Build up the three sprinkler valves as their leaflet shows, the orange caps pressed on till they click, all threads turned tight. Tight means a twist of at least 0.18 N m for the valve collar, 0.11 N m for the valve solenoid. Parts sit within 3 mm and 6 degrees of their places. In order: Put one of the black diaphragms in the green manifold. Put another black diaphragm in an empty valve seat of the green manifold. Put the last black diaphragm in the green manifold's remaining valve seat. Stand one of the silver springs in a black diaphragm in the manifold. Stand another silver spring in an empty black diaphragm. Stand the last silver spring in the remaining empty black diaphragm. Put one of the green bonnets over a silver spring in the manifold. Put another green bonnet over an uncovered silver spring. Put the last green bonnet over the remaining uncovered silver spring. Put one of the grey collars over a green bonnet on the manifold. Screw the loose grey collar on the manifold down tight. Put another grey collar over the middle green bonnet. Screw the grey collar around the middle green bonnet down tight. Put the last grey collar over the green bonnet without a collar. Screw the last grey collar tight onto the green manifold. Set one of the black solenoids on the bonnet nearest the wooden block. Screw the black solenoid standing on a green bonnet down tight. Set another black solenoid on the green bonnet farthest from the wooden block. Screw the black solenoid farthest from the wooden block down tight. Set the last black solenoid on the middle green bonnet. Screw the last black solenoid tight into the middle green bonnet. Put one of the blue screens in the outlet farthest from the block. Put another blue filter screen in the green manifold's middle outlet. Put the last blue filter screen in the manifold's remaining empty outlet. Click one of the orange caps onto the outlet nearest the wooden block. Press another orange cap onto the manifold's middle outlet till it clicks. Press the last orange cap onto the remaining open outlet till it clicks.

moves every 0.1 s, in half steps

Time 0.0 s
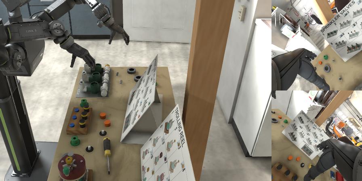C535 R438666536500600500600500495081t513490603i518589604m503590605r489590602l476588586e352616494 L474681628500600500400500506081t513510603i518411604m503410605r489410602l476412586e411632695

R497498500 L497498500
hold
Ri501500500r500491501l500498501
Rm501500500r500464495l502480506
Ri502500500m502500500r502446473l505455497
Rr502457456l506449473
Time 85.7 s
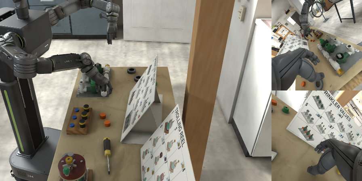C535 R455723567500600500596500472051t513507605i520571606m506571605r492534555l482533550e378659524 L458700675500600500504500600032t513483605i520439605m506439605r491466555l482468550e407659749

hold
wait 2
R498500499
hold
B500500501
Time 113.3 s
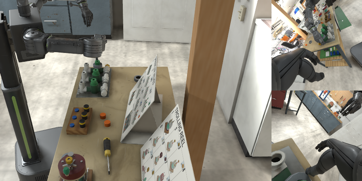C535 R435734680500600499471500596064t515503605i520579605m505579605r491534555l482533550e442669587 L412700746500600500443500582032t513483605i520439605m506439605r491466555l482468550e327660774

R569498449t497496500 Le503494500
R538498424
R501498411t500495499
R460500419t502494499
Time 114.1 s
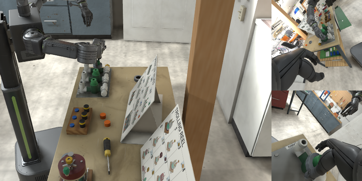C535 R434734662500600500471500596071t515496604i520579605m505579605r491534555l482533550e437668571 L411700745501600500443500582032t513483605i520439605m506439605r491466555l482468550e327659774

Rt500503501
Rt497503500
Rt497502500
hold
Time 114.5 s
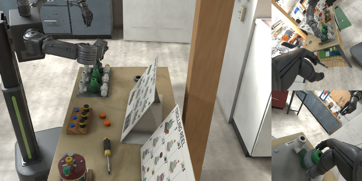C535 R437734661500600500471500596068t513499604i520579605m505579605r491534555l482533550e437668569 L412700745500600500443500582032t513483605i520439605m506439605r491466555l482468550e327659774

hold
hold
hold
R500498497t500504500i500497500m500497500
Rt500505500i500496500m500495500
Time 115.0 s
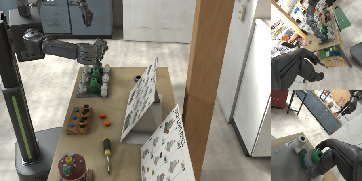C535 R437734661500600500471500596064t513501604i520578605m505578605r491534555l482533550e437668569 L412700745500600500443500582032t513483605i520439605m506439605r491466555l482468550e327659774

Rt499505500i500496500
R497500498t499505500i500495500m500495500
Rt500505500i500495500m500495500
Rt500505500i500495500m500495500
Rt500501500i500499500m500499500
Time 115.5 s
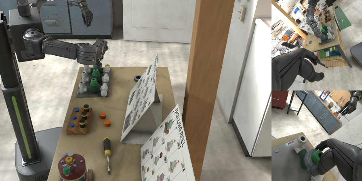C535 R437734661500600500471500596054t512506604i520572605m505573606r491534555l482533550e437668569 L412700745500600500443500582032t513483605i520439605m506439605r491466555l482468550e327659774

R498500499500504500500t501514499i499494500m500494499r500500499l500500499
R500500497500522500500t502528495i499487499m500487497r500500497l500500498
R500500497500542500500t503537491i499482498m500482496l501500498
R498500499500558500500l501501498
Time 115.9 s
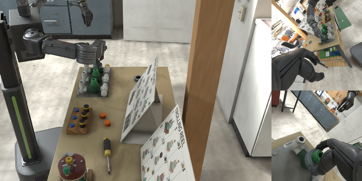C535 R437734661500600500484500599051t509508604i521571605m507572605r491534553l482533548e437668569 L411700745500600500443500582032t513483605i520439605m506439605r491466555l482468550e327659774

R498498499500566500500t507537490i498480497m499479495r500500498l501501498
R500498500500568500500t510537490r500500498
R503498500500568500500t514537490i496482497r500500498l500500498
R502500497500484500500t518537490m496478494r500500498l500500498e500498503 Le503498500
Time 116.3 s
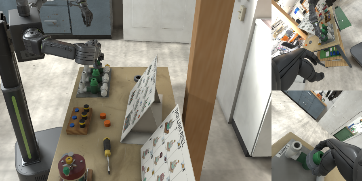C535 R436734662499600499516501599048t499510603i523568605m510572605r491534551l482534546e436668567 L411700745501600500443500582032t513483605i520439605m506439605r491466555l482468550e327659774

Rt522537490r500500498
Rt525537489m495477494r500501498l500500498
hold
Rt519538489m496478495r500501498l500501499
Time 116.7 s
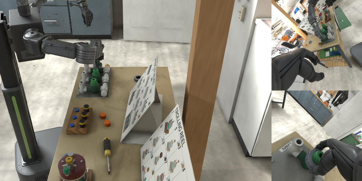C535 R436734661500600499497501600049t508509604i522570605m507572605r492535549l482534544e436667568 L412700745500600500443500582032t513483605i520439605m506439605r491466555l482468550e327659774

R501500498501502498500t511522497i497490499m498487498r500500499
R504498498503500500500t500502500i500499500m500499500r500499501l500500501
R505498496504500498500t499499500i500501500m501501500
R505498496t500499500i500501500m500501500
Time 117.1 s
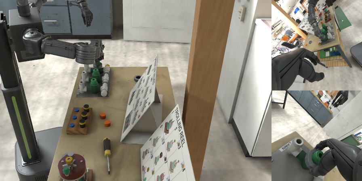C535 R437734661500600501496499600054t506506604i523572605m508574605r492534549l482534544e436667567 L411700745500600500443500582032t513483605i520439605m506439605r491466555l482468550e327659774

Rt500499500i500501500m500501500
Rt500498500i500502500m500502500
Rt502492500i499507500m499508500r500500502l500500501
Rt504491500i498511500m498510500r500500503l500500502
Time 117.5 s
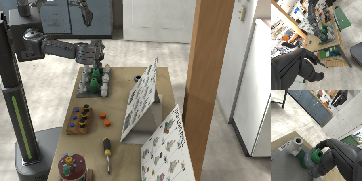C535 R437734661501600501496499600064t508502604i522577605m507580605r492534550l482534545e436667567 L412700745500600500443500582032t513483605i520439605m506439605r491466555l482468550e327659774

R498494499500502500500t505494500i497507500m498507500r500500503l500500503
R498484499500504500500t504498500i498501500m499501500r500500503
R498474499t502501500m499497500r500500503
R500468497i500498500m500496500r500500502l500500501
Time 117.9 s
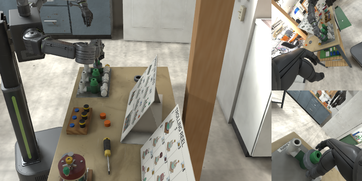C535 R437732661500600501498499600070t512498604i520581605m505582605r492534554l481534548e436666567 L412700745500600500443500582032t513483605i520439605m506439605r491466555l482468550e327659774

R499470492r500500502l500500501
R498480479m500498500l501499502
R499488467l501499502
R500494463
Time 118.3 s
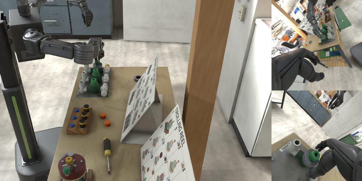C535 R437728658501600501498499600068t512499604i520580605m506580605r492534556l482533550e434665564 L412700745500600500443500582032t513483605i520439605m506439605r491466555l482468550e327659774

R499498464
R497500473
R499500482
hold
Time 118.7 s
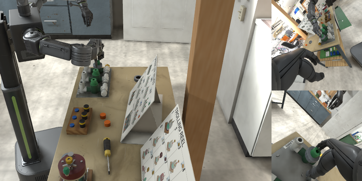C535 R437728655501600501498499600072t512499604i521584604m505584605r492534556l482533550e432665560 L412700746500600500443500582032t513483605i520439605m506439605r491466555l482468550e327659774

R498500496i499495501m500496500
R499500512i499494501m500494500
R498500526i499493501m500493500
R498500536i499493501m500494500
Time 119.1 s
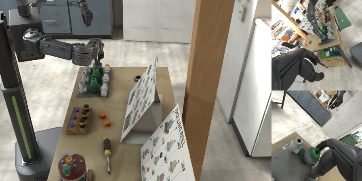C535 R437728657500600501498499600067t512499604i520579605m505578605r492534556l482533550e433665561 L412700745500600500443500582032t513483605i520439605m506439605r491466555l482468550e327659774

R498500536e520492540
R498500526i500501500m500501500e514494528 Le503498500
Ri501503499m500502500
hold
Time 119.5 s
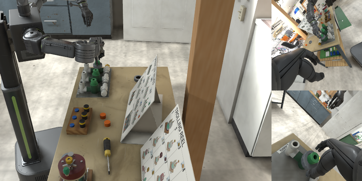C535 R437729661500600501498499600067t512499604i520578605m505578605r492534556l482533550e435664566 L412700745500600500443500582032t513483605i520439605m506439605r491466555l482468550e327658774

Ri500502500m500502500
Rm500501500
hold
R498494499500502500500t500497500i500503500m500504500
R497482498t500496500
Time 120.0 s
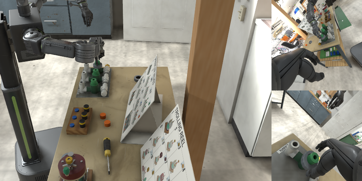C535 R437728661500600501498499600070t512498604i520581605m505580605r492534556l482533550e436664566 L412700745500600500443500582032t513483605i520439605m506439605r491466555l482468550e327659774

R506462495500506500500i500503500
R528442488500510500500
R556438481500514500500
R589450473500516500500
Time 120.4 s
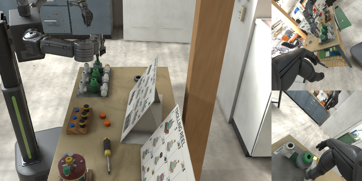C535 R441721660501600501503499600076t512495604i520584605m505583605r492534556l482533550e434661564 L412700745500600500443500582032t513483605i520439605m506439605r491466555l482468550e327659774

R612474466500518500500
R626494461500520500500e498506496
R631512460500520500500e502512501
R631522460500520500500e506516509
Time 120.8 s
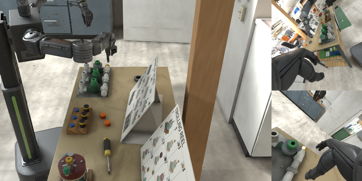C535 R460719655500600501513499599076t512495604i520584605m505583605r492534556l482533550e434662562 L412700745500600500443500582032t513483605i520439605m506439605r491466555l482468550e327659774

R630530461501520498500e510524517
R628538460501520498500e514530525
R626546461500520497500e517532535
R624552462500520497500
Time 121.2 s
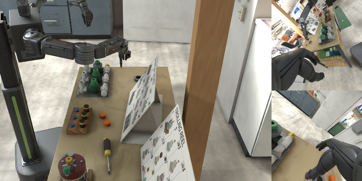C535 R481724649499600501524499597076t512495604i520584605m505583605r492534556l482533550e435666566 L412700745500600500443500582032t513483605i520439605m506439605r491466555l482468550e327659774

R618558465500520497500
R609564466500520497500
R590564472500516497500
R561558481500514497500
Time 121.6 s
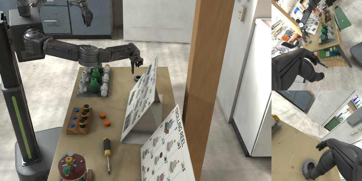C535 R499734644499600501533499594076t512495604i520584605m505583605r492534556l482533550e438673574 L412700745500600500443500582032t513483605i520439605m506439605r491466555l482468550e327659774

R534544488
hold
hold
hold
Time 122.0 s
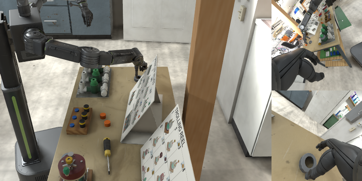C535 R504739642500600501537499593076t512495604i520584605m505583605r492534556l482533550e439677577 L412700745500600500443500582032t513483605i520439605m506439605r491466555l482468550e327659774

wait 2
R498500499
Rt501504500i500498500m500497500
R495506494t501507500i500495500m500495500
R493516490t500507500i500495500m500495500
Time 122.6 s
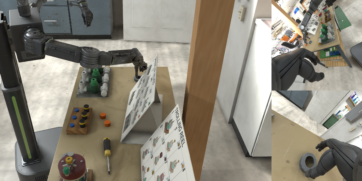C535 R503740642501600501537499593067t513500604i520580605m505580605r492534556l482533550e439677577 L412700745500600500443500582032t513483605i520439605m506439605r491466555l482468550e327659774

R493532490t500507500i500495500m500495500
R494544491t500507500i500495500m500495500
R496538495t500507500i500495500m500495500
R497524498t500506500i500495500m500495500
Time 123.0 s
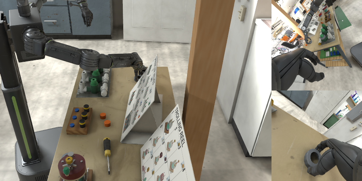C535 R503746641500600501537499593055t513507604i520575605m505574605r492534556l482533550e438680577 L412700745500600500443500582032t513483605i520439605m506439605r491466555l482468550e327659774

Rt500501500i501500500m500499500
Rt500507500i500497500m500497500r500500499
Rt501514499i500494500m500494499r500500497l500500498
Rt502520498i499491500m500491499
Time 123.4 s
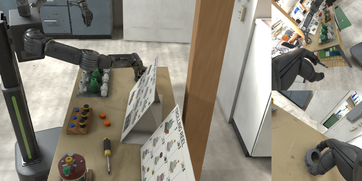C535 R503746641501600501537499593053t512509604i520574605m505574605r492534554l482533549e438681577 L412700745500600500443500582032t513483605i520439605m506439605r491466555l482468550e327659774

Ri499491500l501500498
Rt502520498i499490500m500490499r500500498l501500498
Rr500500498
Rr500500498l500500498
R498500499r500500498l500500498
R496490502500498500500
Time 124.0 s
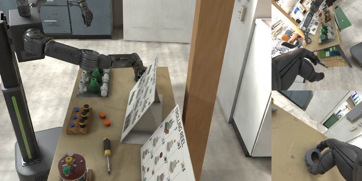C535 R503746641500600501537499593052t512509605i520573605m505573605r492533550l482533545e438681577 L412700745500600500443500582032t513483605i520439605m506439605r491466555l482468550e327659774

R494478505500494500500r500500498l500500498e507484508
R486454522500484500500
R476430539500476500500
R465416558500468500500r500501499l500501499
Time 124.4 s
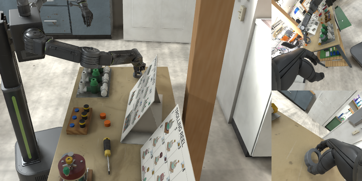C535 R501739645500600501529499596052t513509605i520574605m505573605r492533549l482533544e439677578 L412700745500600500443500582032t513483605i520439605m506439605r491466555l482468550e327658774

R457412572500464500500
R451414583499462502500
R447420590499462502500
R445434591499464502500r499501499l500501499e513472559
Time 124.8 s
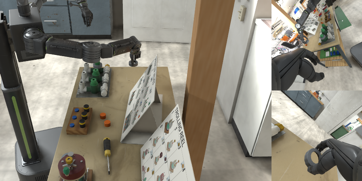C535 R493726658500600500508500600052t513509605i520574605m505573605r492534548l482534543e441672583 L412700745500600500443500582032t513483605i520439605m506439605r491466555l482468550e327658774

R447452590500466500500e513478564
R456478570500472500500
R468502546500478500500
R483510523
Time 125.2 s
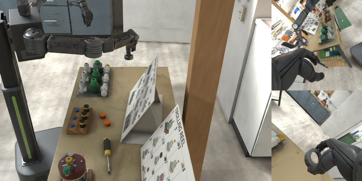C535 R487723669500600500493500600052t513509605i520574605m505573605r491535547l482535542e442670591 L411700745500600500443500582032t513483605i520439605m506439605r491466555l482468550e327658774

hold
hold
hold
hold
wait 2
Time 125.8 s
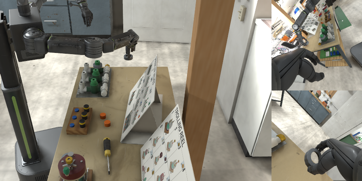C535 R487724670500600500492500600052t513509605i520574605m505573605r491535547l482535542e442671592 L412700745500600500443500582032t513483605i520439605m506439605r491466555l482468550e327658774

B494501492
B483503476
B472505458
B463507445
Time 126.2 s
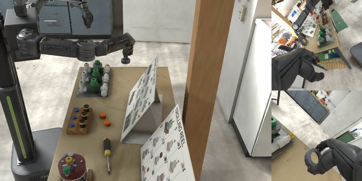C535 R480724655500600500500500600052t513509605i520574605m505573605r491535547l482535542e432670583 L412700737500600500450500587032t513483605i520439605m506439605r491466555l482468550e328658773

B457508438
B455508436
B458508439
B465507449
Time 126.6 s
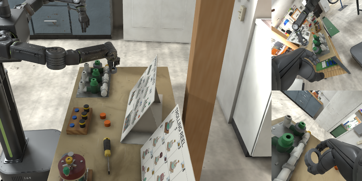C535 R461723625500600500519500598052t513509605i520574605m505573605r491535547l482535542e401671564 L409700717501600500467500595032t513483605i520439605m506439605r491466555l482468550e334658768

B475504464
B487502481
hold
hold
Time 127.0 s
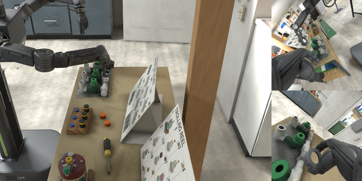C535 R455724618500600500524500597052t513509605i520574605m505573605r491535547l482535542e388671558 L408700713500600500472500596032t513483605i520439605m506439605r491466555l482468550e337658767

hold
hold
hold
hold
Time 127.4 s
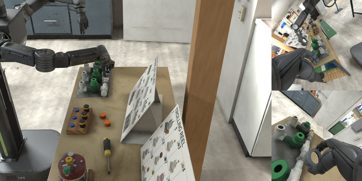C535 R455724618500600500524500597052t513509605i520574605m505573605r491535547l482535542e389671558 L408700713501600500472500596032t513483605i520439605m506439605r491466555l482468550e336658767

R498500499
hold
hold
hold
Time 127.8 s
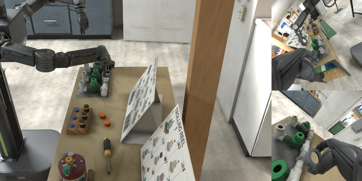C535 R456724618500600500524500597052t513509605i520574605m505573605r491535547l482535542e389671558 L408700713500600500472500596032t513483605i520439605m506439605r491466555l482468550e336658767

hold
R488496506500496500500
R475492517500488500500
R452488539500476500500
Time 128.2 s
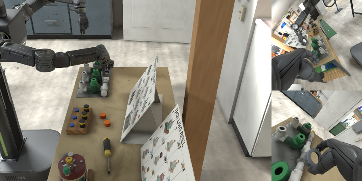C535 R454723620500600500520500598052t513509605i520574605m505573605r491535547l482535542e389671558 L408700713500600500472500596032t513483605i520439605m506439605r491466555l482468550e336658767

R430486555500464500500
R415492569500458500500
R412502569500456500500
R430514555502462501500e507508518
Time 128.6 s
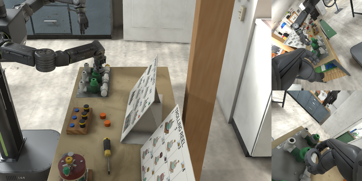C535 R441723630500600500498500600052t513509605i520574605m505573605r491535547l482535542e389670558 L408700713500600500472500596032t513483605i520439605m506439605r491466555l482468550e336658767

R454522536502472501500
R475520517502484501500
hold
R494504501500496500500
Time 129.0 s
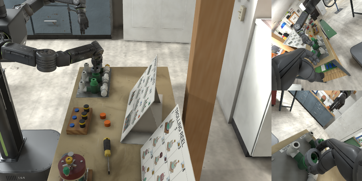C535 R437726633500600500489500599052t513509605i520574605m505573605r491535547l482535542e389672560 L408700713500600500472500596032t513483605i520439605m506439605r491466555l482468550e336658767

hold
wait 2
R498498499
R502500501
R502504501t501519497i498489500r500501499
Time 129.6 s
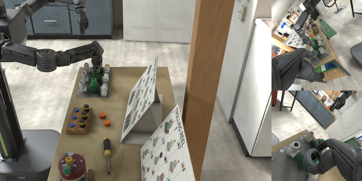C535 R437726634500600500488500599052t513509605i520574605m505573605r491535547l482535542e389672560 L408700713500600500472500596032t513483605i520439605m506439605r491466555l482468550e336658767

R502508501
R498512499
R498514499
R497514498
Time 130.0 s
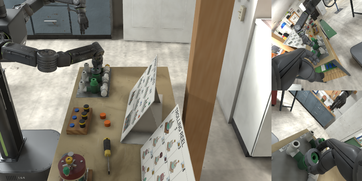C535 R438727634500600500488500599052t513509605i519574606m505573605r491536547l482535542e390673561 L408700713500600500472500596032t513483605i520439605m506439605r491466555l482468550e336658767

R497514498
R497514498
R497514498
R497514498
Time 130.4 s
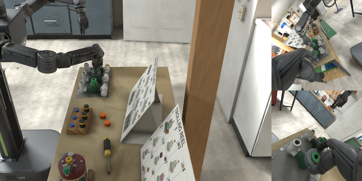C535 R438730634500600500488500599052t513509605i519574606m505573605r491536547l482535542e390674561 L408700713500600500472500596032t513483605i520439605m506439605r491466555l482468550e336658767

R497512498
R495510496
R495508496
hold
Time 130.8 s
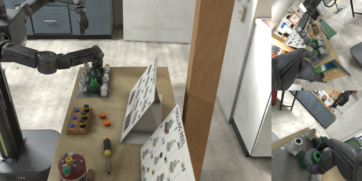C535 R437732634500600500488500599052t513509604i519573606m505573605r491536547l482535542e389675561 L408700713500600500472500596032t513483605i520439605m506439605r491466555l482468550e336658767

hold
R497502498
R498504499500524500500
R500504497498568499500e487470463
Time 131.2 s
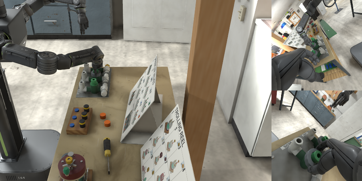C535 R437732634500600500491500600052t513509604i519573606m505573605r491536547l482535542e389676560 L408700713500600500472500596032t513483605i520439605m506439605r491466555l482468550e336658767

R500504497498602499500
R498502496501616498500
R495504496503614500500
R494504498504616501500t499520497m500491500e497482488
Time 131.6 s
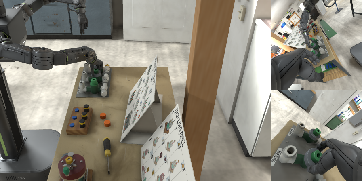C535 R437733634500600498546502589051t514509604i519573606m505573605r491536547l482535542e387666555 L408700713501600500472500596032t513483605i520439605m506439605r491466555l482468550e337658767

R496504499503622500500
R500500497504606498500
R502500497504570495500
hold
